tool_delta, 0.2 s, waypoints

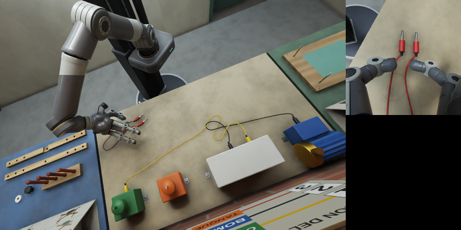R -363 704 290, 54 78 31, 64 -13 -76, 21, tips 0 -24 158, 30 125 157, 0 21 160, -30 124 157. Base. Camera 761, -15 91 39, 99 16 0

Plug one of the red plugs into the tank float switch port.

R500501501501500500501t500499500i500500500m500500500r500500500
